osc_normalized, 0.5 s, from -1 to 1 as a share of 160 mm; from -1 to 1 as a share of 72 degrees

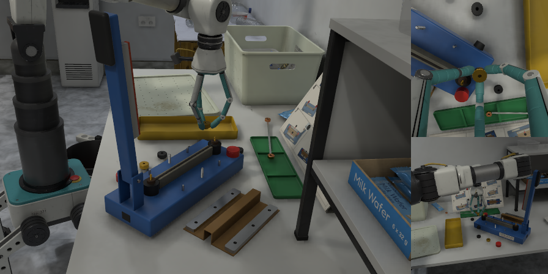R 332 -587 812, 0 -1 -100, 91 41 0, 19, tips 0 -15 199, 14 8 199, -13 8 199. Base. Camera -184 -1440 1282, 46 76 -45, 87 -50 4

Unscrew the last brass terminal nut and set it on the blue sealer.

[-0.002, 0.015, -0.237, 0.000, 0.002, 0.064, 0.96, 0.000, 0.000, 0.000, -0.010, 0.005, 0.001, 0.000, 0.000, 0.000, 0.000, 0.000, 0.000]
